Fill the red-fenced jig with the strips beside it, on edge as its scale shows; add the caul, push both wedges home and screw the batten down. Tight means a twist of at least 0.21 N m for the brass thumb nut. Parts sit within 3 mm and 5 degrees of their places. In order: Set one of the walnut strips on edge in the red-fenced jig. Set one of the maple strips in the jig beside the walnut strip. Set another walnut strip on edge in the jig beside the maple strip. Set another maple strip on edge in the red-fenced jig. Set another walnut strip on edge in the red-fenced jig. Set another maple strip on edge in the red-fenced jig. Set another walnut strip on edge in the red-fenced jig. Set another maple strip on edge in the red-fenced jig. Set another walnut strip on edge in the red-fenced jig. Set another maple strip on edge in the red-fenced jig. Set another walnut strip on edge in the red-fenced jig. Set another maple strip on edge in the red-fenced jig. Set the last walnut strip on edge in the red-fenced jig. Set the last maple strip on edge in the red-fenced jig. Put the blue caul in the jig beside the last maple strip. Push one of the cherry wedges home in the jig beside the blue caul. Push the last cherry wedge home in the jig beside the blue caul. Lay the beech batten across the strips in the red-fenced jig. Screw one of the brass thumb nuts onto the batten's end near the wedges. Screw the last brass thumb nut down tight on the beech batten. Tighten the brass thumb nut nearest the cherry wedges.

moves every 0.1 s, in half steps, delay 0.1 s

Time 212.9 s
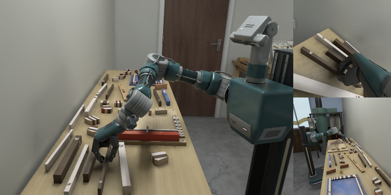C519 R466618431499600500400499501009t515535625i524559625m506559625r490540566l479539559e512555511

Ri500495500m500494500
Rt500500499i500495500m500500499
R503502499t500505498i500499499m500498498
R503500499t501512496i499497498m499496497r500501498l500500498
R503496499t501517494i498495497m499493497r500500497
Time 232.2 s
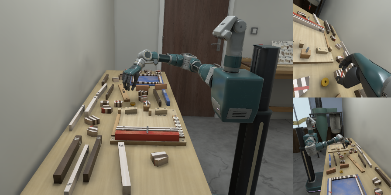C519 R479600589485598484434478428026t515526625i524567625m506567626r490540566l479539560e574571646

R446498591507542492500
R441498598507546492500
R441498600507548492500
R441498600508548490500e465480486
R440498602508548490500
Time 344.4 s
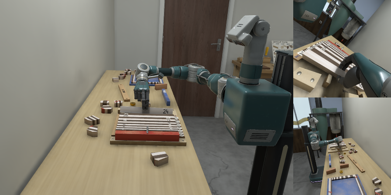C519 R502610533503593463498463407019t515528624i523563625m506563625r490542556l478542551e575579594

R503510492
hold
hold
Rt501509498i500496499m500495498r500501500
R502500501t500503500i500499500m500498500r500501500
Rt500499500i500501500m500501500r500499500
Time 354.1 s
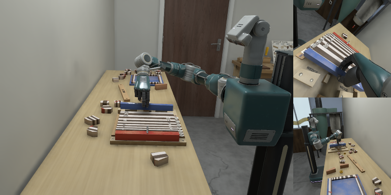C519 R502605533501600499499499400015t514531624i523562625m506561626r490543556l478542551e567579592

R503514503497498497500
R502518501
R501518496
R502514494
R503510492
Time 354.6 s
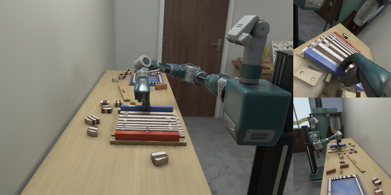C519 R502609534502600498499498400015t514531624i523562625m506561626r490543556l478542551e568580592

R502506494
hold
hold
hold
R501498496t500508498i500497499m500496498
R502498494t500501500i500500501m500499500
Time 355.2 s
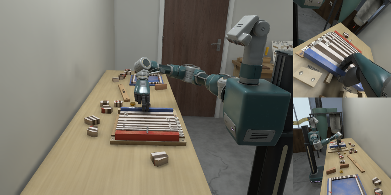C519 R502610533502600498499498400015t514531625i523561625m506561626r490543556l478542551e568580592

Rt500499500i500501500m500501500
R501500496498500499500t500499500i500502500m500502500
R501500496487500500500t500499500i500503500m500503500
R503502497477500501500t500498500i500503500m500503500
R502504501475500500500t501496500i500504500m500506500r500500503l500500503
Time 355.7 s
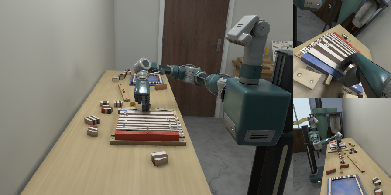C519 R502610532502600491500491400020t514528625i523564626m506564626r490543556l478542551e569581592

R501504503477500499500r500499504l500499503
R501504503479500499500i500503500r500498507l501498506
R503504503478500501500r500499504l500499503
R501504503478500501500r500501503l500500503
R502506501479500499500t501501499m500499499r500500502l500500502
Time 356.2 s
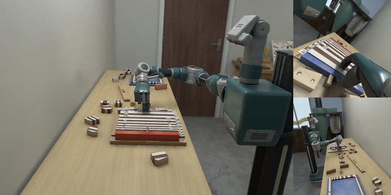C519 R502611532502595470500470405029t515524625i523568626m506569626r490541563l478540556e573582593

R501506503477500499500r500500502
R503506503477500501500
R503506503475500500500t500502500r500499501l501500501
R501506503477500501500t500502500r500499501
R501504503485500501500
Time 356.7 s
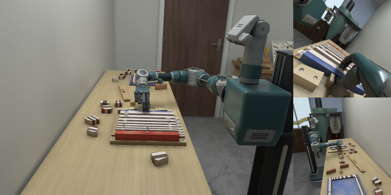C519 R502613533503585448500448415029t515524624i523568626m506568625r490540565l479540559e576585594

R503500499r500500501l500499501
Rt500502500
hold
Rt500501500i500502500m500503500
R502496501t500498500i500504500m500505500
R501492504t500497500
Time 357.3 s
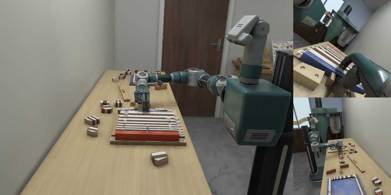C519 R502613534503584446500446416031t515524624i523570626m506571625r490540566l478539560e576585594

R500474506510500501500t500497500
R503454505523502499500
R508442520530516498500
R514444545532530498500
R522462571526544498500
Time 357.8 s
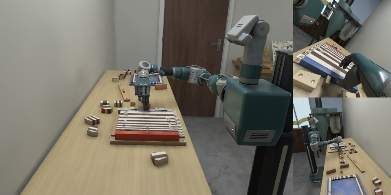C519 R503603538500592461492461408036t515521624i523572626m506573625r490540566l478539560e577582594

R525484587516552497500
R525496593510556497500
R525498593507558498500e597474499
R525498593507558498500
R524498592508556496500
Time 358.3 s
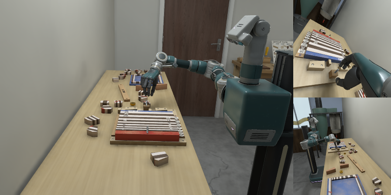C519 R509600566485596478442474423036t515521624i523572626m506573625r490540566l478539560e607573596

R524500592506556494500
R523498594506556496500
R523498594506558496500
R524498592506558494500
R524498592504556493500
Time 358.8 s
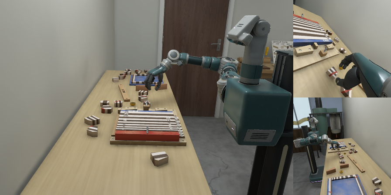C519 R515600593483598491409481464036t515521624i523572626m506573625r490540566l478539560e623566592

R521500594504556493500
R521500594503558492500
R521500594502558494500
R519498593502558494500
R519498593501558492500
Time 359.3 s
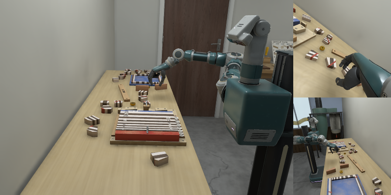C519 R521600620487599501402487516036t515521624i523572626m506573625r490540566l478539560e627558589

R521500594499556491500
R520502596498556493500
R518502595498558493500
R518500595498558493500
R521502594498558493500
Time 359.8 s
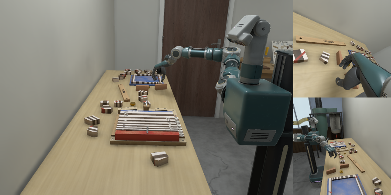C519 R527600647495600503424494565036t515521624i523572626m506573625r490540566l478539560e619552590

R520502596497558495500
R519510593496556494500
R520520589495554496500
R515536560497538497500
R508548526499518497500
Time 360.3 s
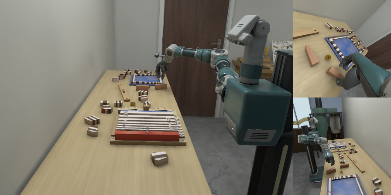C519 R531602670499600500461499592036t515521624i523572626m506573625r490540566l478539560e607556593

R504536506501506498500
R503516499
R501504496500500500500
hold
hold
hold
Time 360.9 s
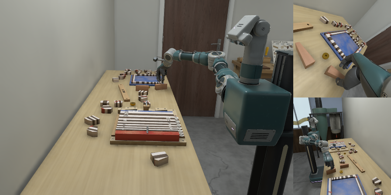C519 R532609672501600500465500594036t515521624i523572626m506573625r490540566l478539560e604560595

hold
hold
R502500494
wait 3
R503510497501500503500t500505500i500495500m500496500
R503522497t500506500
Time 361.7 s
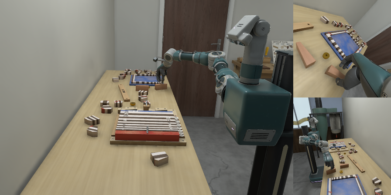C519 R532610672500600500465500594034t515522624i523571626m506572625r490540566l478539560e604559594

R503526497i500494500m500496500
R501524498t500505500i500494500m500496500
R501516498t500504500i500494500m500496500
Rt500504500i501500500m500496500
R503500497t500499500m500496501
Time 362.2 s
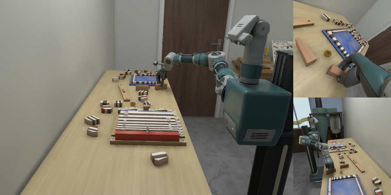C519 R532615672500600500465499594021t515529625i524564626m506565625r490540566l478539560e604560595

Rm500496500
Rt500502500i500498500m501500500
Rt501508498i499495499m500498498r500500499l500500499
R501494496t501514497i499493498m500496498r500500497l501500497
R501484496t501515495i499492497m499493497
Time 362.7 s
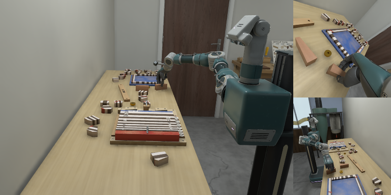C519 R532615672500600500465500594019t515530624i524564626m506563625r490540566l478539559e604560595

R501460498t501514496r500500497l501501497
R499434496502498501500r500500497l501501497
R495416477500488500500
R489410456499474502500m500494498r500500497l500500498
R481438432499458502500
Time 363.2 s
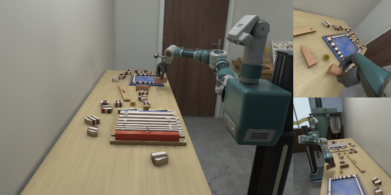C519 R531600669499600500459499591017t515531624i524564625m506563625r490540561l479540555e606558594

R475470413500448500500r500501497l500500498
R470492403500442500500
R470496401499440502500
R470498403499440502500r500501498l500501499
R470500403498440499500
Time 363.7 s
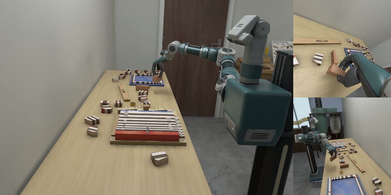C519 R524594645499600501420499560017t515531624i524564625m506563625r490541558l479540553e615554591

R470500403498440499500
R468500401497440501500r499501499l500501499
R468498401497440501500
R470500403498440499500
R470498403500440500500
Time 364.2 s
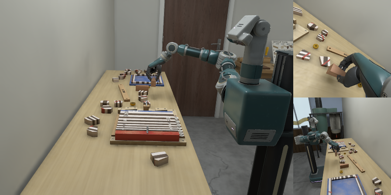C519 R516594619499600500400499508017t515531624i524564625m506563625r490542556l478542551e616559592

R470498403497440501500
R470498403497440501500
R470500403498442499500
R470498403500442500500
R471498404500440500500
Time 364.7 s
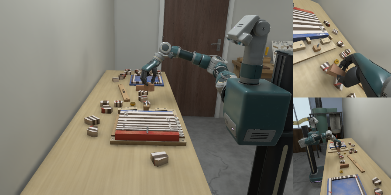C519 R507595593500600499412499453017t515531624i524564625m506563625r490542556l478542551e606568596

R471500404498440499500
R470500403498442499500
R470498403500442500500
R471498404500442500500
R471498404498442499500
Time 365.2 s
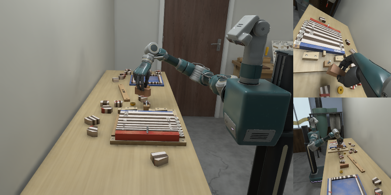C519 R498595564500600499456500410017t515531624i524564625m506563625r490542556l478542551e576584594

R471498404498442499500
R471498404500440500500
R474504409500444500500
R482522435498462499500
R493536466497480501500
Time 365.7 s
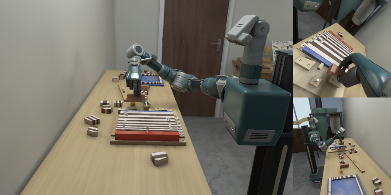C519 R490597540501600499505499400017t515531624i524564625m506563625r490542556l478542551e551591582

R500528487499492502500
R503512492
R502502494500500500500
R501500498
hold
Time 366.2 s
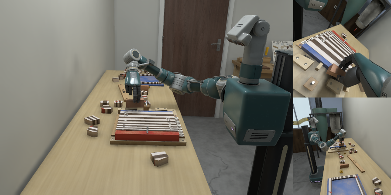C519 R490601539501600499509499400017t515531624i524563625m506563625r490542556l478542551e551592582

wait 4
R503498499
hold
hold
R503506499504504501500
R503514499505508504500
R503518499
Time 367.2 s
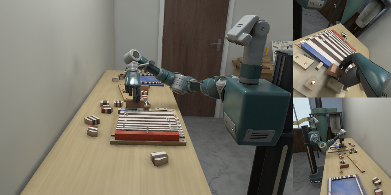C519 R490603539500600501506501400017t515531624i524563625m506563625r490542556l478542551e552593583

R501520498
R501526498e511502506
R503530499
R503524499
R501516496
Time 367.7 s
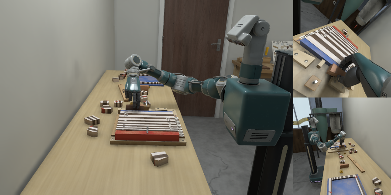C519 R490610539499600501505501400017t515531624i524563625m506563625r490542556l478542551e555594584

hold
R503500499
Rt502514496r500501500
hold
Rt502511497i499494499m500496499
R501500496t500504499i500498499m500499499r500499500
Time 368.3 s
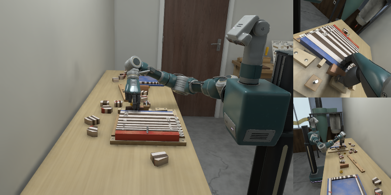C519 R490611539499600501505501400017t515531624i524564625m506563625r490543556l478542551e555595584

Rt500499500i500501500m500501500
R501498496t500499500m500501500
Rt500498500i500502500m500502500
R503494499t500498500i500502500m500502500
R506490500t500494500i500506500m500505500r500500501l500499501
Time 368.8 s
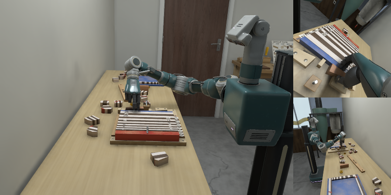C519 R490611539499600501505501400022t515528624i524566625m506565625r490542556l478542551e555595584

R527486503t500493500m500506500r500498503
R549484504t500495500i499504500m500505500r500499506l501498505
R559490501496502499500m500503500l501499504
R556500498490502499500r500500503
R534506494485502499500i500501500r500500502l501499503
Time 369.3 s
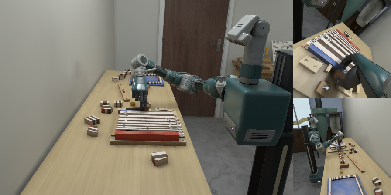C519 R500608540500600499504499400035t515522624i524572625m506572625r490541562l479540555e563593588

R511506491482504498500r500500502
R501508490479504499500r500500502
R501508490479504499500r500500502l500500502
R503508491479504499500r500500502
R503508491479504499500
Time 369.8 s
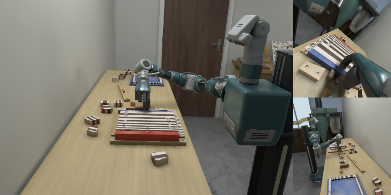C519 R502610537500598479501479402036t515521624i524572625m506572625r490541565l479538559e572594591

R503508491479504499500
R501508490478502501500
R492506491485502501500
R483502494492502499500
R476500496
